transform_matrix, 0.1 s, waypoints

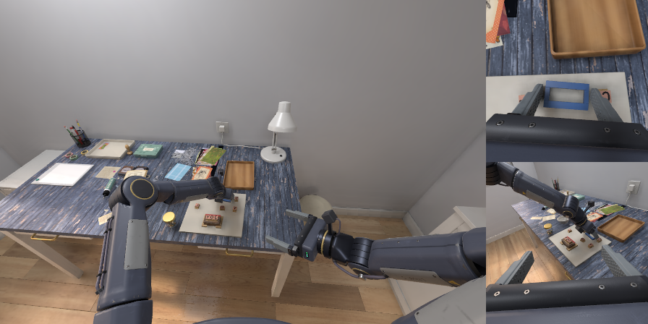R 378 -111 270, 56 76 -33, 79 -61 -6, 110. L 690 99 30, 51 -11 -85, -21 -98 0, 76. Camera 58 0 794, 76 1 -65, 1 -100 0
right matrix: 0.250 0.789 0.561 0.378 0.230 -0.611 0.757 -0.111 0.940 -0.061 -0.334 0.270; gripper: 0.110
left matrix: 0.833 -0.207 0.513 0.690 -0.178 -0.978 -0.105 0.099 0.523 -0.003 -0.852 0.030; gripper: 0.076

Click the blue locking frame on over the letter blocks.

right matrix: 0.249 0.789 0.561 0.378 0.230 -0.611 0.757 -0.111 0.941 -0.060 -0.334 0.270
left matrix: 0.833 -0.217 0.509 0.690 -0.188 -0.976 -0.109 0.098 0.520 -0.004 -0.854 0.028; gripper: 0.036
